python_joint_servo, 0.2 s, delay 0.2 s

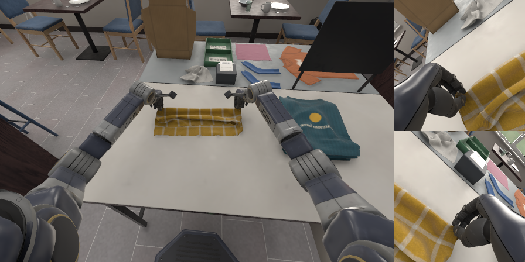R joints 14 58 -48 48 29 -53 15, 721 -143 858, 7 1 -100, 99 12 7, 0, tips 16 45 122, 22 56 125, 4 55 124, -12 52 122, -28 53 109. L joints 32 54 -60 64 26 -60 30, 678 237 859, 6 1 -100, -99 -11 -6, 0, tips 16 -43 122, 21 -56 125, 4 -55 124, -12 -51 122, -28 -53 109. Torso joints 576. Base. Head 5 52. Camera 110 7 1430, 61 5 -79, 9 -100 0
right.servo_j([0.242, 1.007, -0.830, 0.831, 0.498, -0.933, 0.265])
right.gripper.move(0.000)
right.move_thumb(0.016, 0.045, 0.122)
right.move_index(0.022, 0.056, 0.125)
right.move_middle(0.004, 0.055, 0.124)
right.move_ring(-0.012, 0.052, 0.122)
right.move_little(-0.028, 0.053, 0.109)
left.servo_j([0.560, 0.950, -1.053, 1.119, 0.451, -1.044, 0.526])
left.gripper.move(0.000)
left.move_thumb(0.016, -0.043, 0.122)
left.move_index(0.021, -0.056, 0.125)
left.move_middle(0.004, -0.055, 0.124)
left.move_ring(-0.012, -0.051, 0.122)
left.move_little(-0.028, -0.053, 0.109)
torso.move(0.576)
base.move(0.000, 0.000, 0.000)
head.move(0.087, 0.907)

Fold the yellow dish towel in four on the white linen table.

right.servo_j([0.323, 0.960, -0.835, 1.052, 0.463, -1.041, 0.289])
right.move_thumb(0.017, 0.057, 0.116)
right.move_index(0.021, 0.045, 0.121)
right.move_middle(0.005, 0.051, 0.122)
right.move_ring(-0.012, 0.051, 0.122)
left.servo_j([0.637, 0.924, -1.054, 1.309, 0.428, -1.139, 0.531])
left.move_thumb(0.018, -0.057, 0.116)
left.move_index(0.021, -0.046, 0.121)
left.move_middle(0.004, -0.052, 0.122)
left.move_ring(-0.012, -0.052, 0.122)
left.move_little(-0.028, -0.054, 0.109)
